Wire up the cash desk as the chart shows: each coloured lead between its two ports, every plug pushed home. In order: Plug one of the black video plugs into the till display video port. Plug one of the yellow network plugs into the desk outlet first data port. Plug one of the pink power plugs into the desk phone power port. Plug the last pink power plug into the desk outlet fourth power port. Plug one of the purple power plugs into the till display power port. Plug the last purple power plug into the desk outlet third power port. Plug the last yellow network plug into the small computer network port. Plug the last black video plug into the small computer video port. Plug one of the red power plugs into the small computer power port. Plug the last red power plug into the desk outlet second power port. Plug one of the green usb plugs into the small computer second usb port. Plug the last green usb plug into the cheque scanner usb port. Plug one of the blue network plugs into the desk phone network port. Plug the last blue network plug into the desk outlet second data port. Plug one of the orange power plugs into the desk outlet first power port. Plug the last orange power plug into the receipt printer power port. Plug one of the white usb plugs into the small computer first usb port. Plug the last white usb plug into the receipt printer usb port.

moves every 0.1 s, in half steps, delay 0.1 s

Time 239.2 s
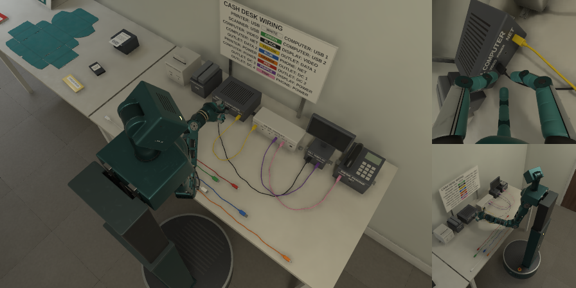C557 R501799485544570557457572445028t500478652i519511652m480511652e465791380

hold
R480494481502498498500t500502500i498499500m502499500
R458492462504494499500t500506498i493496497m508495497
R445494461513484496500t500501500i499499500m502499500
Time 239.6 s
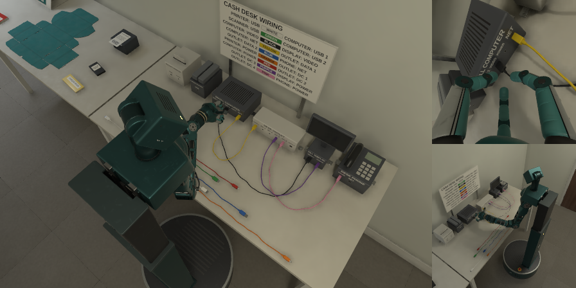C557 R499798483544569558458572445026t500479652i518511652m481511652e464791378

R443496473519474492500t500506497i492496496m508495496
R442500480519470490500t500498501i502501502m497501501
R442502484519468492500
R437502488517464494500
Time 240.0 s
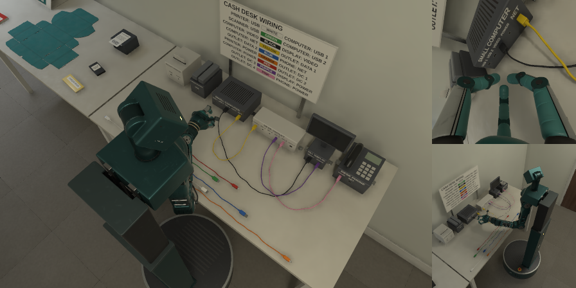C557 R486797477535559573471581449018t500482651i515508651m486508651e463793364

R437502488515464494500
R437500486513464496500
R437502486510462497500
R437502488508460497500
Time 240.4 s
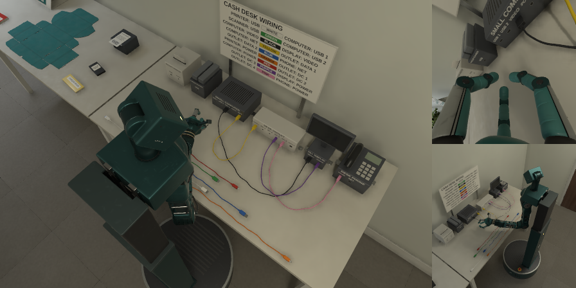C557 R472797475516550585488587452024t500480652i517510653m482510652e463793353

R439502488508462499500
R449500491506468499500
R457500492502474498500
R463500493500476500500
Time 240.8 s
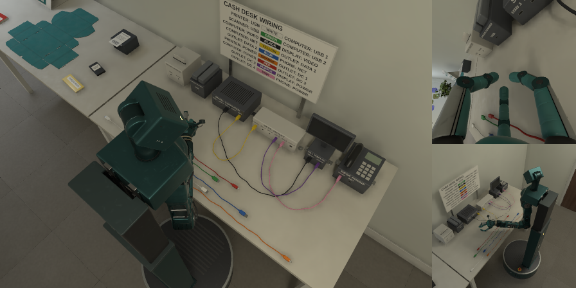C557 R461797473497545589500589455024t500480652i517510653m482510652e463792348

R459500493498472500500
R449500491496468498500
R441500490496464498500
R439500490496462498500
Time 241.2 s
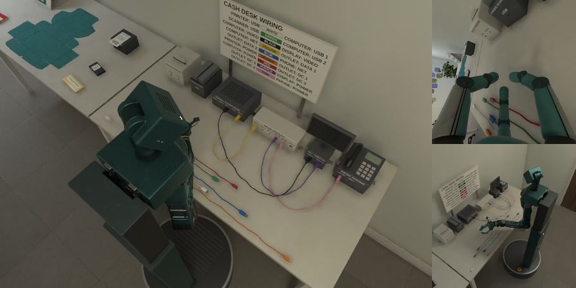C557 R449797471477547586512588455024t500480652i517510653m482510652e463792348

R439498490495460495500
R441498490491460495500
R442498493489462493500
R442500493489464493500
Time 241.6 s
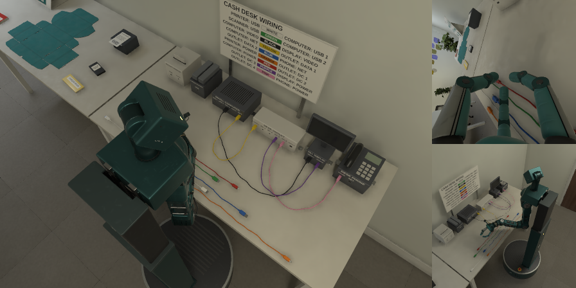C557 R437797469459551576526586456024t500480652i517510653m482510652e463793352

R444500493487464490500
R446500493485464488500
R454500494487470490500
R466504496487478492500
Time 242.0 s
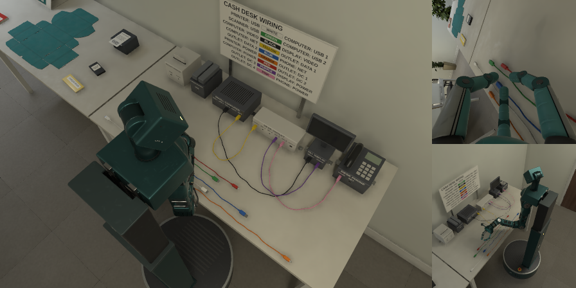C557 R424798466444562555545578458024t500480652i517510653m482510652e463793362

R480506497491486495500
R490504499495492495500
R496502499498496498500
hold
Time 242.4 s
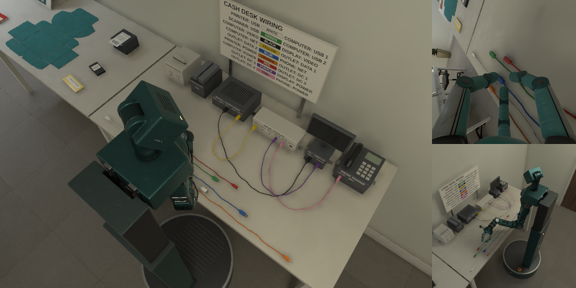C557 R420799466442567547552574458024t500480652i517510653m482510652e463793368

hold
hold
R483512520
R466526542500498500500
R452538558500496500500
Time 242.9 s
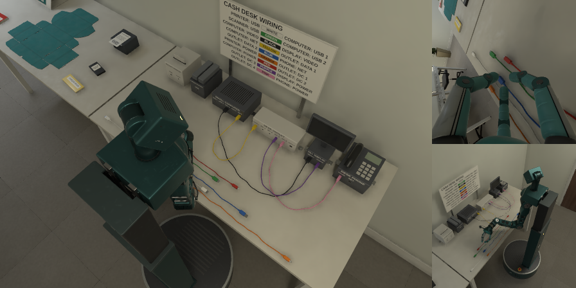C557 R419800467442567546552574458024t500480652i517510653m482510652e463792369

R450546560500496500500
R462552544
R481552524
R493538507
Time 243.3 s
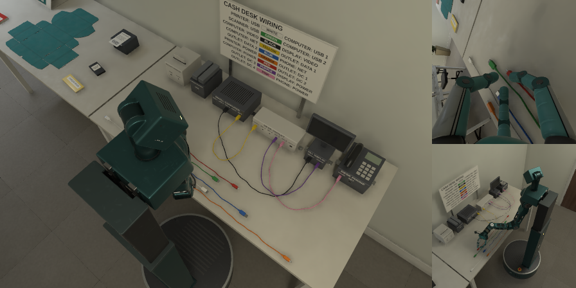C557 R410808477441567545553574459024t500480652i517510653m482510652e461790380

R498520500
R500510498
R500508500t500503500i497498500m502499500
Rt500508500i495497500m506496501
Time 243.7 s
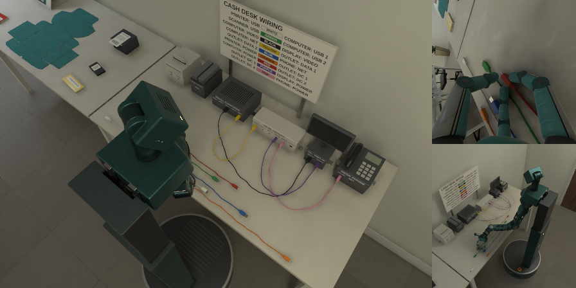C557 R408814479441567545553574459024t500480652i517510653m482510652e460790381

R502506500t500505500m508496501
R502508502t500505500i495497500m504498501
R500508502t500501500i498499499m502499499
R500508500t500507497i491495495m508495495
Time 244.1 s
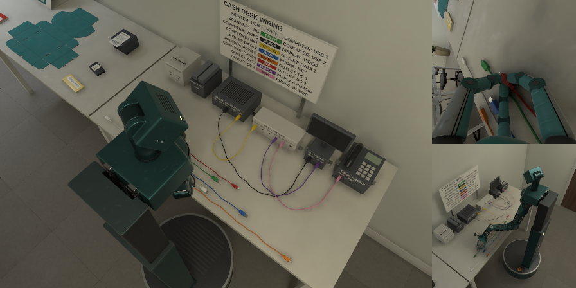C557 R408815479441567545553574459012t500486652i513508653m488507653e460790381

Rt500513493i482490489m517490489
R500508500t500518490i475485483m525486483
Rt500511494i477487485m522487485
Rt500506496i476486484m523486484
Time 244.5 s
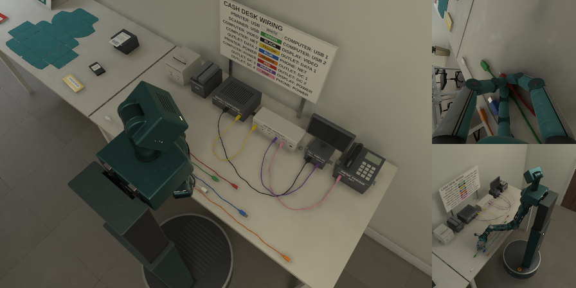C557 R408815479441567545553574459002t500499646i511507652m489506652e460790381

Rt500507496i475485482m525486482
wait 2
R500500500
R500490500
R500476500
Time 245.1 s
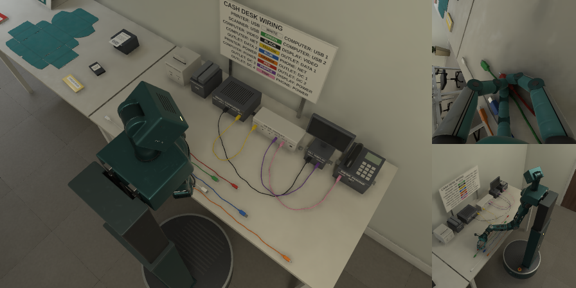C557 R408815479441567545553574459001t500500646i511507652m489506652e460790380

R500460500
R502444500504502502500
R506436499508504503500
R523444497513512506500
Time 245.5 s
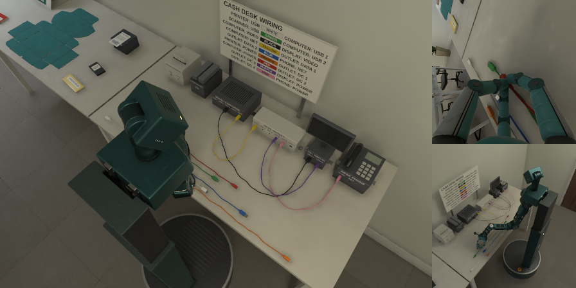C557 R408809479441567545553574459001t500500646i511507652m489506652e460790381

R543458495519522510500
R559474493519530512500
R569486493515534510500
R573496493513536508500
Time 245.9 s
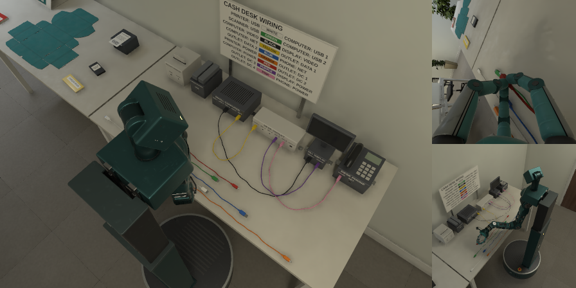C557 R416798479445557561542582462001t500500646i511507652m489506652e462792372

R575500494511538507500
R577502494507538507500
R577502494505538507500
R579500494505538507500
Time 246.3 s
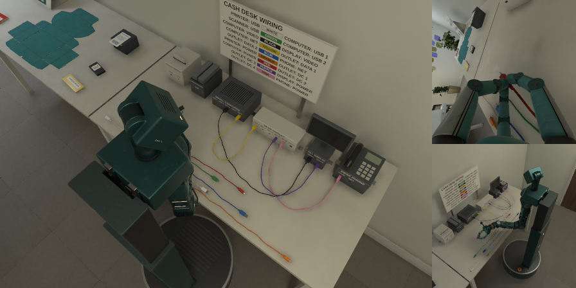C557 R433797478460549578527587459001t500500646i511507652m489506652e463793360

R579502494503538504500
R579500496502538502500
R579500496502538502500
R579500496499538504500
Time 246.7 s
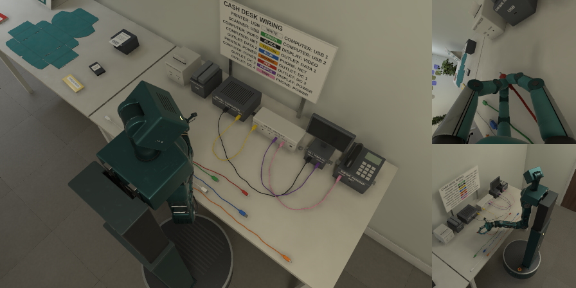C557 R450797477481546587512589456001t500500646i511507652m489506652e463793353

R579500496499538504500
R573498497498536502500
R567500496496534501500
R567498496494532503500
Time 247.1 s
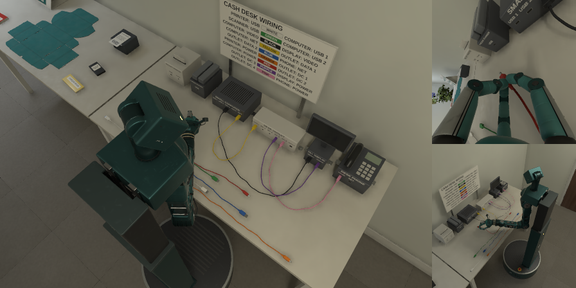C557 R467797476504546589497589455001t500500646i511507652m489506652e463793351

R573498495494534503500
R579500496492536503500
R581500498491538505500
R582500502489538505500
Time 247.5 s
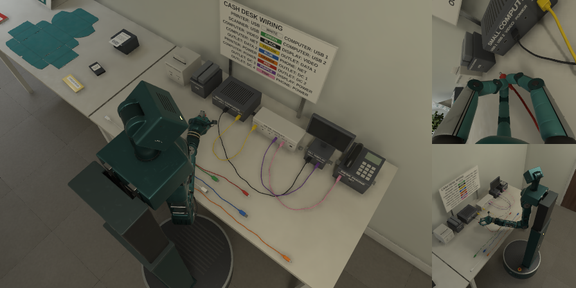C557 R483797475524550583484587453001t500500646i511507652m489506652e463793354

R580504506487536506500
R577512516483534508500
R567522527479530507500
R556530535481524508500
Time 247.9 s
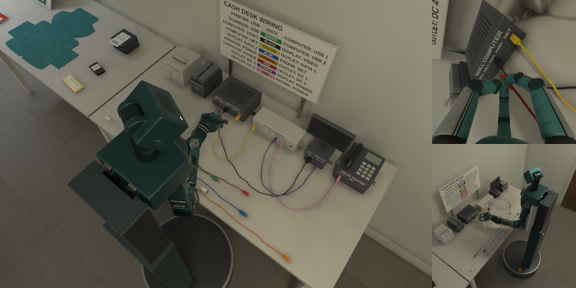C557 R501799476541559570467581451001t500500646i511507652m489506652e464793364

R542532538487514504500
R528526532494506501500
R516514518
R505506507
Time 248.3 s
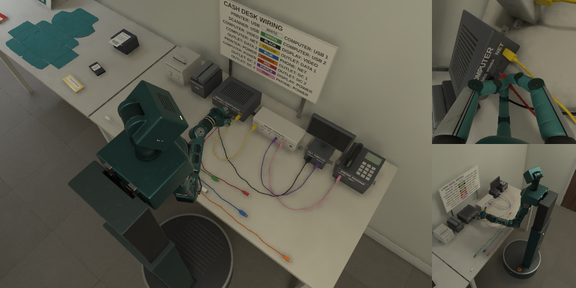C557 R510805484547567558458574448001t500500646i511507652m489506652e466791377

hold
hold
hold
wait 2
R504500502504500497500
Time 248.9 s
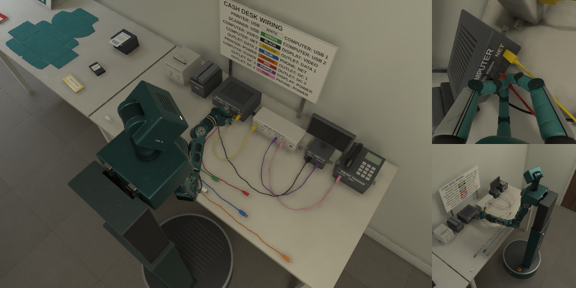C557 R511806484547567558458574448001t500500646i511507652m489506652e466791377

R507500505507498493500
R507502505
R507500505
R505500507
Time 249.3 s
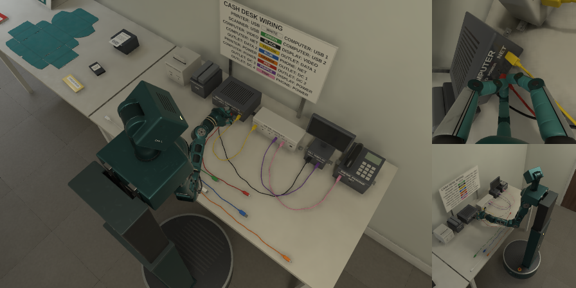C557 R512806485548564560461577450001t500500646i511507652m489506652e466791377

R505500507
R503500504
R503500504
R503500504
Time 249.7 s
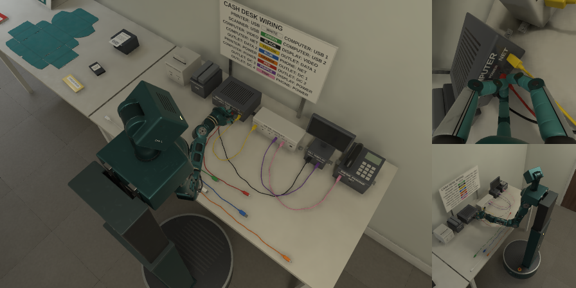C557 R513806486548564560461577450001t500500646i511507652m489506652e467791378

R505500507
hold
hold
hold
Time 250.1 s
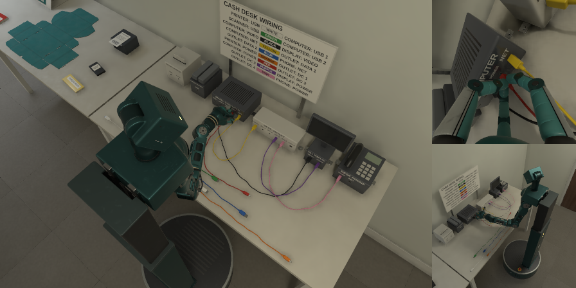C557 R514806487548564560461577450001t500500646i511507652m489506652e467791379

Rt500513490i465480470m534480470
Rt500518485i460477461m539478462
R503502508m539477461
R505504511
R507504511t500516487i460477460
R508504513t500516488
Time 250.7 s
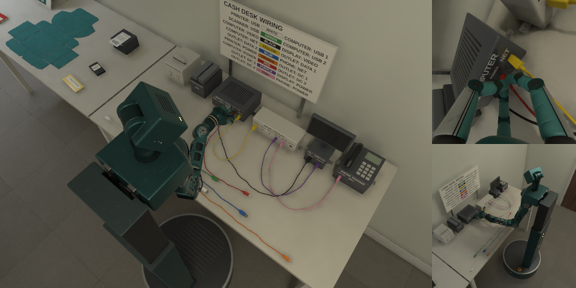C557 R514806487548564560461577450001t500502644i511506652m489506651e467791379

R510504515
R510504513
R510504513
R510504515
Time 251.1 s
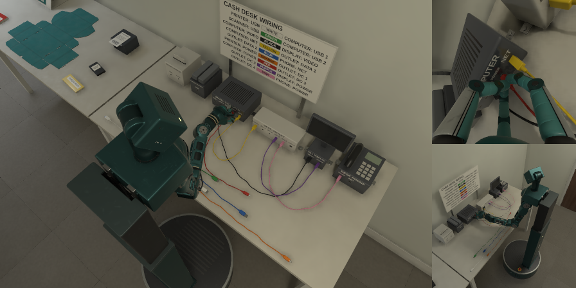C557 R514806488548564560461577450002t500503644i511506652m489506651e467790380

Rt500514490m540478461
Rt500515488i460477461
R508506513
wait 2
R503504506
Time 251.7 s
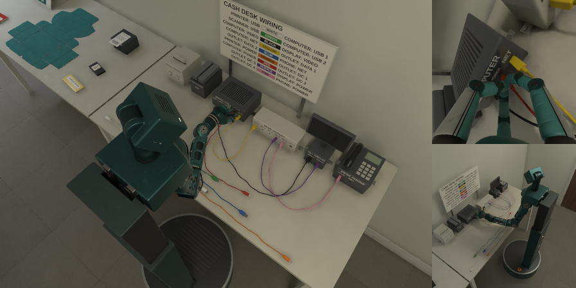C557 R514806488548564560461577450003t500504643i511506652m489506651e467790381

R498502500
R498502500
hold
R501500504
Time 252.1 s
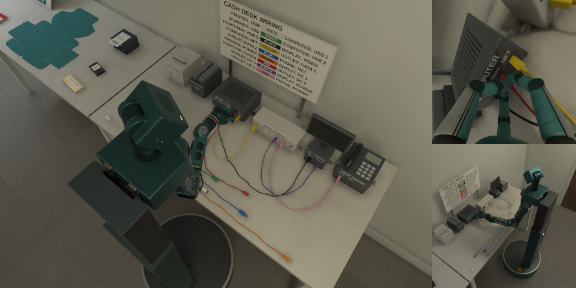C557 R514806488548564560461577450002t500504644i511506652m489506651e467790380

R505502509
R507502511
R508502513
R510504515
